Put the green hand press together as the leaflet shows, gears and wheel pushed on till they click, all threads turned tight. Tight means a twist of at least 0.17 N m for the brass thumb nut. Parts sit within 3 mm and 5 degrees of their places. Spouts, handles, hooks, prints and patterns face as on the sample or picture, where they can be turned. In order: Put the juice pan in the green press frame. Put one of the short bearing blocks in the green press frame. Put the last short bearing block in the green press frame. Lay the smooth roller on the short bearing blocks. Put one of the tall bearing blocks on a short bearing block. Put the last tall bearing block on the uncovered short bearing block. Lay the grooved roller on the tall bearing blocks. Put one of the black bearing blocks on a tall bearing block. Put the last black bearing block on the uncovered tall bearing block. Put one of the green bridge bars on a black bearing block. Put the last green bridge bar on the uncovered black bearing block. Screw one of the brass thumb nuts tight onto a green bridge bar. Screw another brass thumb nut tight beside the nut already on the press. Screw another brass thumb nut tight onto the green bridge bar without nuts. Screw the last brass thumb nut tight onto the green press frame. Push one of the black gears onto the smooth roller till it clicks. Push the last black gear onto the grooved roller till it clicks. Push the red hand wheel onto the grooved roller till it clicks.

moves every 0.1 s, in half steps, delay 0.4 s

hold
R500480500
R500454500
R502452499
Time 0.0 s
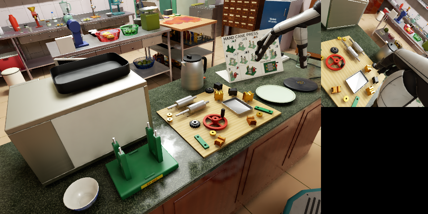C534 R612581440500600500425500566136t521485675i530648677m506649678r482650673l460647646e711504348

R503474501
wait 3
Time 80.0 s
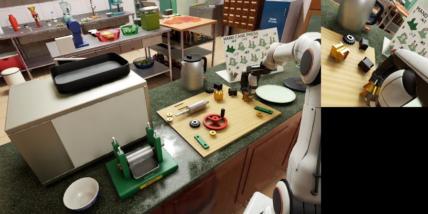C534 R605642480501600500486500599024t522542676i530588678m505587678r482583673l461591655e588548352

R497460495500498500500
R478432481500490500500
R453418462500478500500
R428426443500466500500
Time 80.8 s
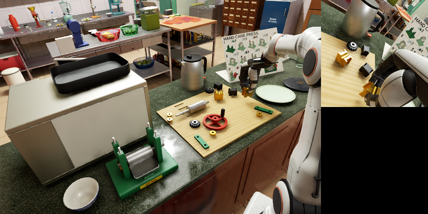C534 R600630476501600500478500598024t522542676i529588678m506586679r482582673l461585655e586545346

R399470421497454502500
R402470422497454502500
R400470420497452502500
R399470421497452502500
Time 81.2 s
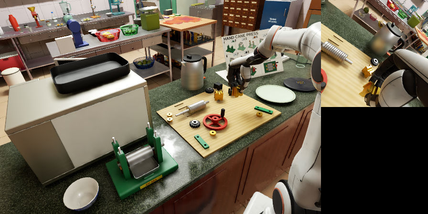C534 R580621461502600501449500586024t522542676i529588678m506586679r482582673l461585655e582542333

R399468421498454504500
R400468420497454502500
R403470420497454502500i500492497m500493496
R402470422497454502500
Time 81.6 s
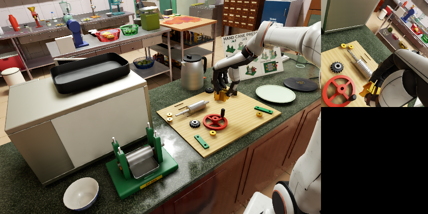C534 R559615444502600501423501564024t522542676i529588678m506586679r482582673l461585655e580541324

R402470422497454502500
R400468420497454502500
R402468422497456502500
R400468420497454502500
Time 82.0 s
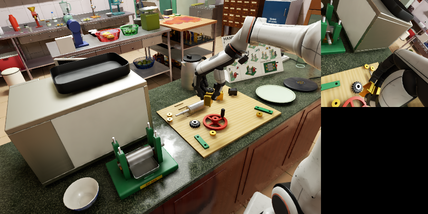C534 R537609427502600502406501534024t522542676i529588678m506586679r482582673l461585655e579540317

R402470422498454504500
R402470422498454504500
R403472423497456502500
R412478429498460501500
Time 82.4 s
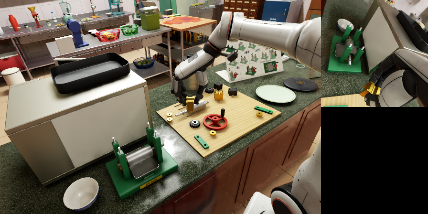C534 R513602408502600501400502496024t522542676i530588678m505586678r482582673l461585655e580540318

R424484438499464503500
R447496456498474504500
R473506477497488502500
R490506492497496502500
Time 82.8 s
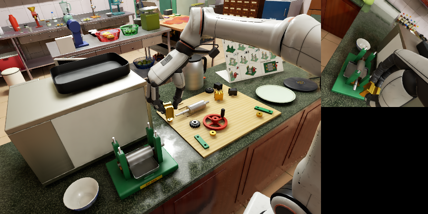C534 R494597394501600502406502467024t522542676i530588678m505586678r482582673l461585655e577541322

R498500497
hold
hold
hold
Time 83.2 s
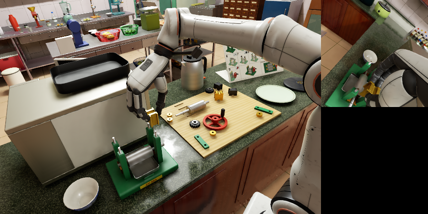C534 R482596385501600502414502449024t522542676i530588678m505586678r482582673l461585655e573541326

hold
R503496501
hold
R503496501
R503498501
hold
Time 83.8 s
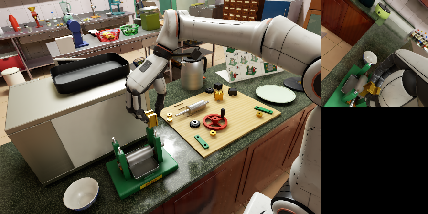C534 R482597384500600501414501449024t522542676i530588678m505586678r482582673l461585655e573541326

R502498499500498500500
R502506499500494500500
R500518500500492500500
R500534500500492500500t499515496m500492497
R500544500500494500500
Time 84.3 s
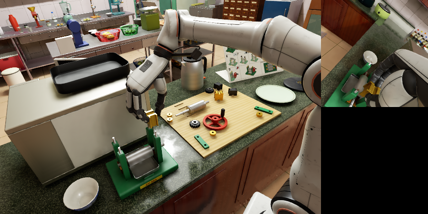C534 R482597384500600501414500449024t522542676i530588678m505586678r482582673l461585655e573541326

R500558500
R502570499
R502578499501498502500
R503578501
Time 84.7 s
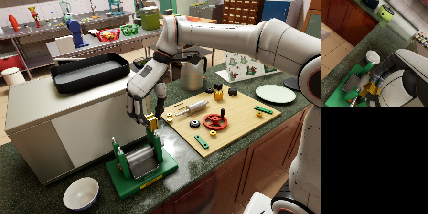C534 R482602384500600501417501444024t522542676i530588678m505586678r482582673l461585655e572541327

R503560501
R503536501
R503518501
R502510499
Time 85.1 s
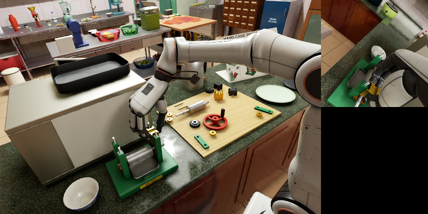C534 R482619384500600501418501443024t522542676i530588678m505586678r482582673l461585655e571541328

hold
hold
hold
R503498501t500512497i500495499m501494497
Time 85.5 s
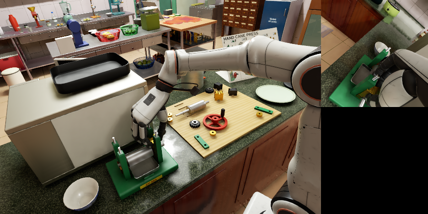C534 R482627384500600501418500443024t522542676i530588678m505586678r482582673l461585655e570542329

Rt500504499i500498499m500498499
Rt500499500i500501500m500501500r500501500l500501500
Rt500498500i500501500m500501500r500502500l500502500
Rt500498500i500501500m500502500r500502500l500503500
Rt500498500i500502500m500502500r500503500l500503500
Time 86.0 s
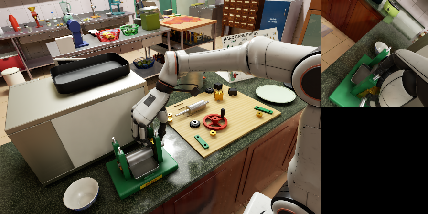C534 R482627385500600501418500443024t522542676i530588678m505586678r482582673l461585655e570542329

Rt500495500i500506500m500507500r500507500l500507500
Rt500496500i500506500m500508500r500512500l500512500
Rt500498500r500512500l500511500
Ri500502500r500507500
Rm501501500
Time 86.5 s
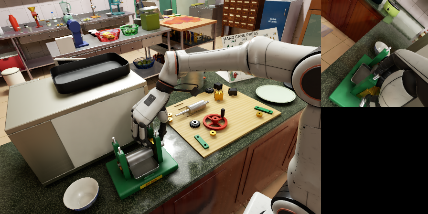C534 R482627385500600501418500443031t522539676i530591678m505590678r482585673l461589655e570542329

hold
hold
hold
R502482499
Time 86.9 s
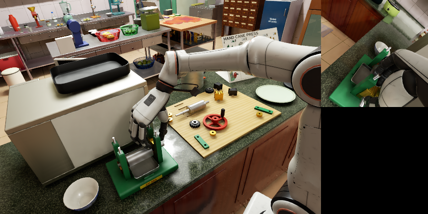C534 R482627385500600501418500443040t522535676i530597678m505597678r482598673l461600655e570542329

R502460499
R500426500
R504400502500502500500
R519394511500510500500
R540408524499522498500
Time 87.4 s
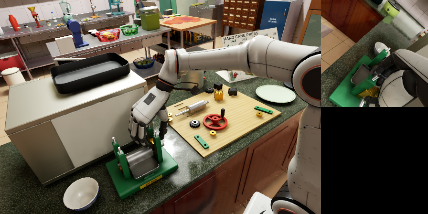C534 R482625385500600501418500443040t522536676i530597678m506597678r482598673l460601655e571542329

R571450544499538498500
R595488559500550500500
R606516564500556500500
R606524564502558499500
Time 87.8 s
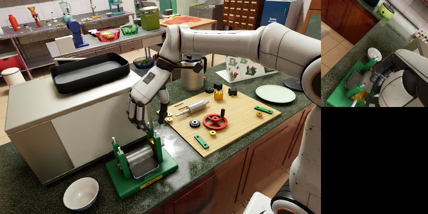C534 R484605386499600501415500447040t522536676i530597678m506597678r482598673l460601655e573541326

R602528566502556499500
R602528569501556497500
R600530573501558497500
R595530576501558497500
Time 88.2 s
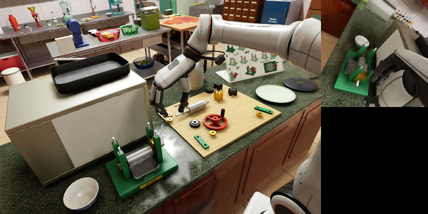C534 R504603398499600501402499482040t522536676i530597678m506597678r482598673l460601655e580540317

R589532582502558496500
R582532587502556496500
R576530591503556498500
R568528594503556498500
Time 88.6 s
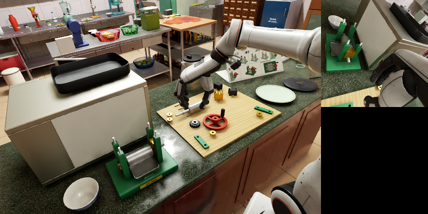C534 R525609413499600500403499524040t522536676i530597678m506597678r482598673l460601655e581541310

R565530601503558498500
R557530604503558498500
R550528604503556498500
R545526602505552497500
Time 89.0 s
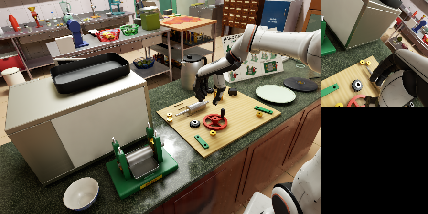C534 R542615432499600499421500562040t522536676i530597678m506597678r482598673l460601655e580541313

R541526600505550497500
R538524595505548497500
R535524592503546498500
R534524590503544498500
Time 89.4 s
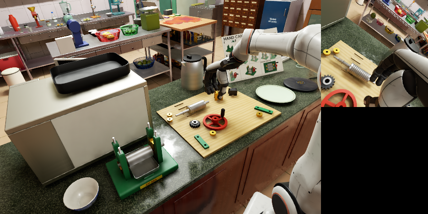C534 R554621454499600499453501589040t522536676i530597678m506597678r482598673l460601655e579541324

R530526581503540498500
R525524570505534497500
R517524547505524497500
R508520523503512498500
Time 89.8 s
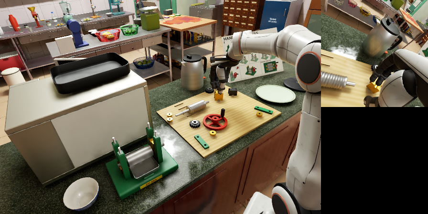C534 R562626474499600498487502599040t522536676i530597678m506597678r482598673l460601655e578543339

R504512509
R501504502
hold
hold
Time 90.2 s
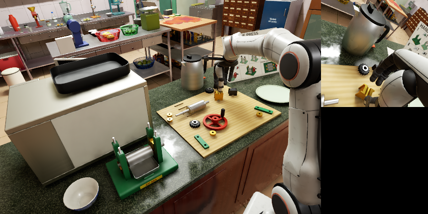C534 R567631487500600499509501600040t522536676i530597678m506597678r482598673l460601655e577547352

hold
hold
R499498498500502500500
hold
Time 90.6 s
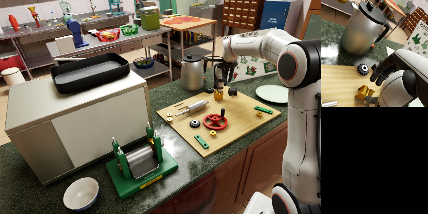C534 R567633488501600500509500600040t522536676i530597678m506597678r482598673l460601655e577548353

hold
R501498497
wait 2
R499508498500498500500
R499518498
R499530498
R499534498
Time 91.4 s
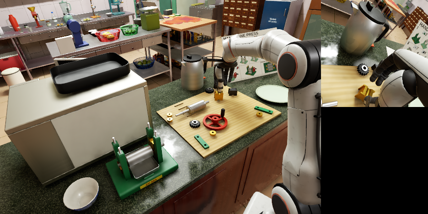C534 R567633488501600500510500599040t522536676i530597678m506597678r482598673l460601655e577548353

R499532498
R501520497
R502508499
hold
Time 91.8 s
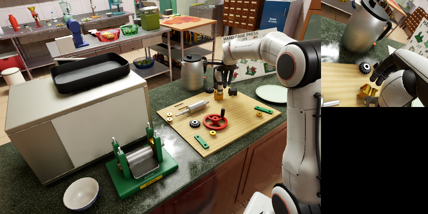C534 R567637488501600500509500600040t522536676i530597678m506597678r482598673l460601655e576548354

hold
hold
Rt500505500i500496500m500494499r500494500l500495500
hold
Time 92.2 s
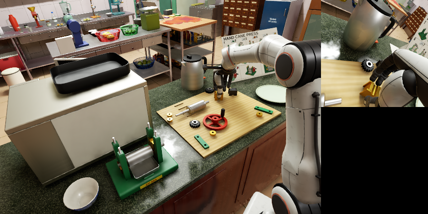C534 R567642488501600500509500600040t522536676i530597678m506597678r482598673l460601655e576548355

Rt500504500i500496500m500495500r500494500l501495500
Rt500504500i500496500m500496500r500494500l501494500
Ri500496500m500496500r500494500
Rt499504500i500495500m500495500r500494500l500495500
Rt499500500i500499500m499500500r500498500l500496500
Rt500507498i500498499m500499499
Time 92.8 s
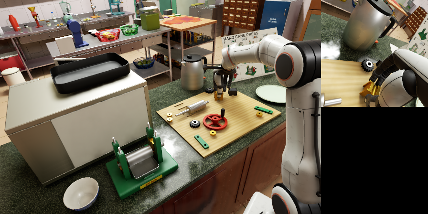C534 R567642488501600500509500600031t522540676i530593678m506592678r482592673l461596655e576548355

Rt501514496i500495498m500497498l500499500
Rt502517495i499492498m501495498
hold
Rt501515496i500491497m500494498r500499500l500499500
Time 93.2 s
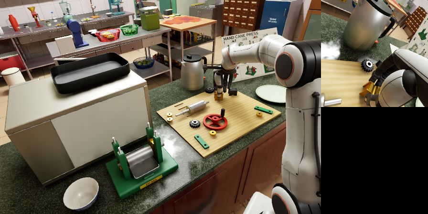C534 R567642488501600500509500600027t522542677i530590678m506589678r482585673l461589655e576548355

hold
hold
R499480498i499491498
R497462492501496502500
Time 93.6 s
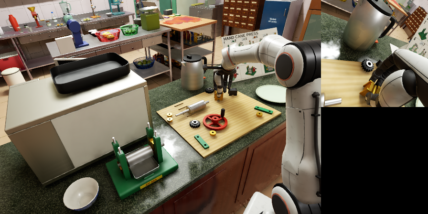C534 R567642488501600500509500600024t522544676i529590678m506590678r482586673l461588655e576548355

R482444462501484502500
R465440430500472500500
R452444407500464500500
R446454399500458500500
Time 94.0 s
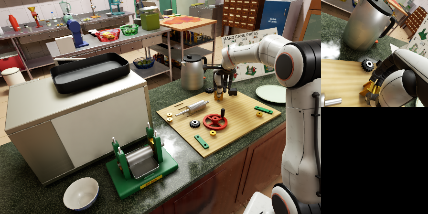C534 R567641488501600500509500600024t522544676i530590678m506589678r482585673l461587655e576548355

R442458392498456501500
R442460392498456501500
R444462395497456502500
R443460394497456502500
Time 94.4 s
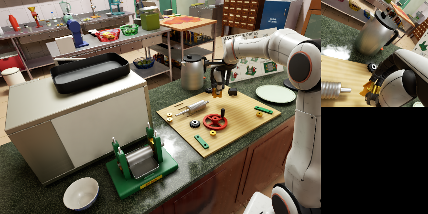C534 R561630475501600501491499600024t522544676i530590678m505589678r482585673l461587655e577544342

R440460396497456502500
R438460400497456502500
R434462402496456501500
R430460403496454501500
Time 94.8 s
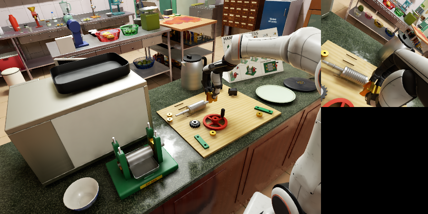C534 R548622453501600502459499591024t522544676i530590678m505589678r482585673l461587655e579541322

R426460405496454501500
R424460412497456502500
R419460415497456502500
R415460417497454502500
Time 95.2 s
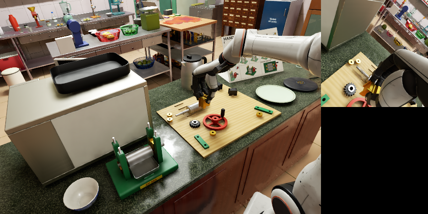C534 R535614431501600502432499574024t522544676i530590678m505589678r482585673l461587655e581541308

R412460419496454501500
R410460423496456501500
R405460427497456502500
R404462432497456502500
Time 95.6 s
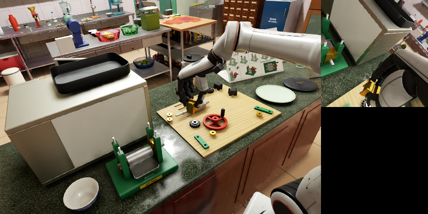C534 R518606412501600503412500547024t522544676i530590678m505589678r482585673l461587655e585542303

R400462434497456502500
R400462437497458502500
R400464437497458502500
R396466435497456502500
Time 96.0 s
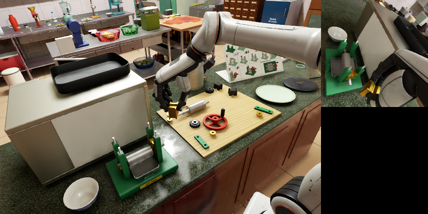C534 R499598396501600503401501515024t522544676i530590678m505589678r482585673l461587655e586541307

R398476438497456502500
R401488439497458502500
R421518450497466502500
R444542463498476504500
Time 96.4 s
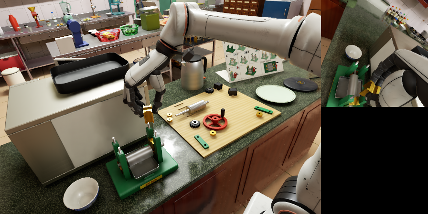C534 R477590382501600502401501483024t522544676i530590678m505589678r482585673l461587655e580540318

R471544481498488504500t500514496i500490497
R491532494
R503516501498500501500
hold
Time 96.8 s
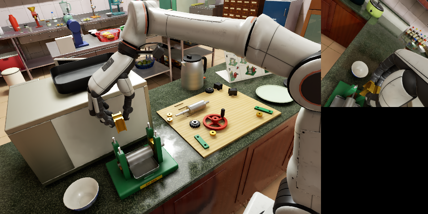C534 R457589369501600502411502454024t522544676i530590678m505589678r482585673l461587655e565542329

hold
hold
R502498499
R503502501499500503500
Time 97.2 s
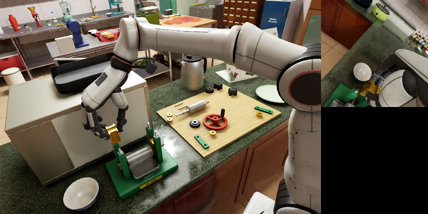C534 R453597367500600501414501449024t522544676i530590678m505589678r482585673l461587655e563543330

R504512502501498504500
R503524505501498504500
R502538503
R501550502
R502562499
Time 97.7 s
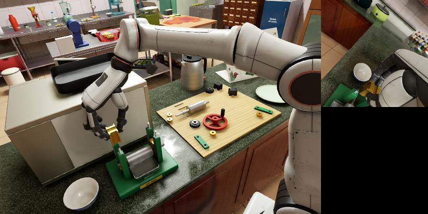C534 R453597367499600501414500449024t522544676i530590678m505590678r482585673l461587655e563543330

R503574501
R503582501
R503570501
R503548501r500498499
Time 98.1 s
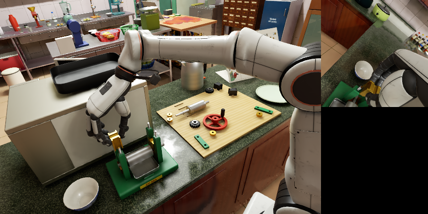C534 R453605368498600501414498448024t522544676i530590678m505590678r482585673l461587655e564542329

R503526501
R503512501
R504504499501500502500
hold
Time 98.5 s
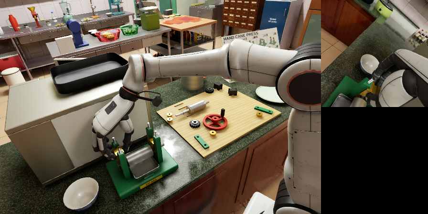C534 R452624368498600500414499448024t521544676i530589678m505590678r482585673l461587655e562543330

hold
R503498501t500511497i499493498m501495498
Rt500504499i500498499m500498499r500499500
Rt500499500i500501500m500501500r500501500l500501500
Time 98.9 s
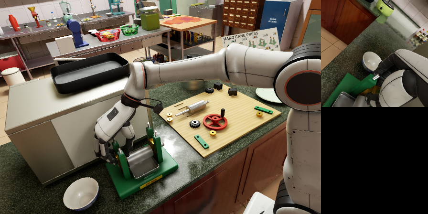C534 R452627368497600501415498448024t521544676i530589678m505590678r482585673l461587655e562543330

Rt500499500i500501500m500501500l500502500
Rt500498500i500502500m500502500r500502500l500503500
Rt500498500i500502500m500502500r500503500l500503500
Rt500494500i500505500m500506500r500507500l500507500
Rr500511500l500511500
hold
Ri500501500
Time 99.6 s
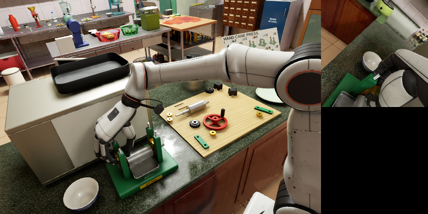C534 R453627368497600501415498448029t521542676i530592678m506592678r482587673l461589655e562543330

hold
hold
hold
hold
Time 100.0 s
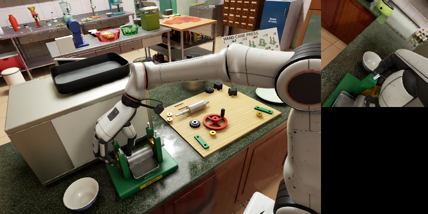C534 R453627368497600501414498448039t521537676i530597678m506597678r482598673l461600655e563543330

hold
R503498501
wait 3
R503480501t500494501i500506500m500505500r500505500l500506500
R503456501t500492501i500508500m500507500r500507500l500508500
R503422501l500506500
R503396501t500497500
R509380506500504500500
R524384515499510498500
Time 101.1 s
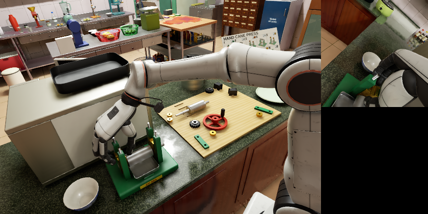C534 R453624368497600501414498448046t521533677i530600678m506600678r482601673l461604655e563543330

R559418535499522498500
R593460553500536500500
R611494565502544499500
R611514565501544497500
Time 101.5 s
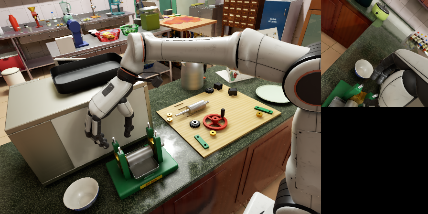C534 R455599369497600501413498451055t521529677i530605678m506604678r482605673l461608655e566542328

R608526567501542497500
R608530572501544497500
R601532575502544496500
R595534581504544495500
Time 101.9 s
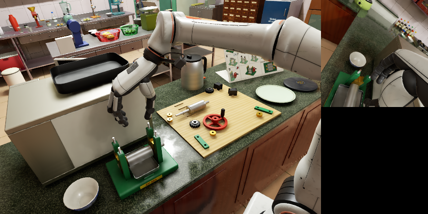C534 R473595380497600502403498475055t521529677i530605678m506605678r482605673l461608655e577541321

R592534590501546494500
R584534596502546496500
R574536602504546495500
R567534607504546495500
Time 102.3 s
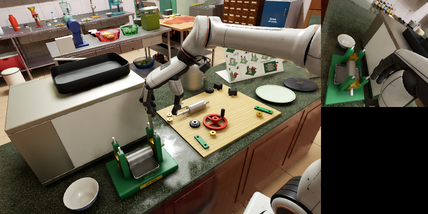C534 R498602398498600502401498512055t521529677i530605678m506605678r482605673l461608655e585541309

R560534614502546496500
R551534615502544496500
R546536619504544495500
R543538618505542497500
